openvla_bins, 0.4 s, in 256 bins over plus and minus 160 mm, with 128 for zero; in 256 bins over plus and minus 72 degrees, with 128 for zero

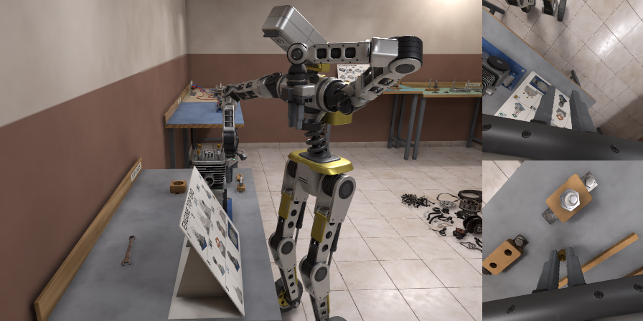R -57 93 1755, 0 95 32, -40 29 -87, 12. L 166 -112 1129, 0 95 31, 50 27 -82, 24. Base. Camera 1431, 0 -95 -32

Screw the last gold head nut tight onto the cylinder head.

131 86 74 127 103 117 0 128 128 128 128 128 128 55 128 128 128
